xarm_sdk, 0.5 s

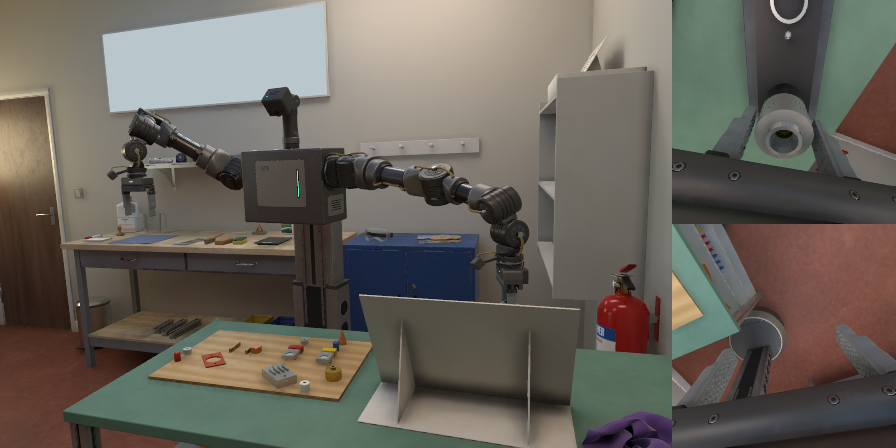R 455 -365 390, 0 0 -100, 0 -100 0, 110. L 314 826 139, 0 0 -100, -94 -34 0, 60. Base. Camera 1616 1050 557, -87 -48 -14, -48 88 -4
right.set_servo_cartesian([454.5, -364.7, 390.2, -180.0, 0.0, 0.0])
right.set_gripper_position(850)
left.set_servo_cartesian([313.6, 826.4, 138.8, -180.0, 0.1, -70.2])
left.set_gripper_position(462)
base.move(0.0, 0.0, 0.0)

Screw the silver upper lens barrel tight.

right.set_servo_cartesian([454.3, -364.6, 390.2, -180.0, 0.0, 0.0])
left.set_servo_cartesian([313.9, 826.0, 138.6, -180.0, 0.2, -62.2])
left.set_gripper_position(327)
